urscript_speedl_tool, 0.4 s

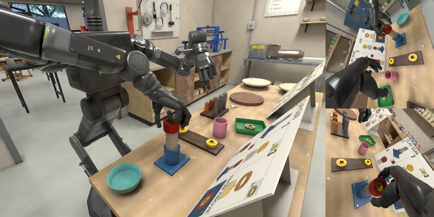R 17 281 478, -1 100 -1, 100 1 3, 62, tips 15 8 124, 24 85 125, 6 85 125, -10 41 65, -22 40 59. L 186 224 718, 29 96 -5, 15 0 99, 58, tips 15 -10 124, 24 -83 125, 6 -83 125, -10 -40 66, -22 -39 60. Base. Camera 1247, -2 42 91, 100 4 0

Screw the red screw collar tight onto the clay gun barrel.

speedl(in_tool([0.000, 0.002, -0.002, 0.00, -0.01, -1.14]), a=5) # right
rq_move(90) # right
set_thumb([0.000, 0.000, 0.000]) # right
set_index([0.000, 0.000, 0.000]) # right
set_middle([0.000, 0.000, 0.000]) # right
set_ring([0.000, -0.002, 0.001]) # right
set_little([0.000, 0.000, 0.000]) # right
speedl(in_tool([0.000, 0.001, 0.000, 0.00, 0.00, 0.00]), a=5) # left
rq_move(101) # left
set_thumb([0.000, 0.000, 0.000]) # left
set_index([0.000, 0.000, 0.000]) # left
set_middle([0.000, 0.000, 0.000]) # left
set_ring([0.000, 0.000, 0.000]) # left
set_little([0.000, 0.000, 0.000]) # left
set_base([0.000, 0.000, 0.000])
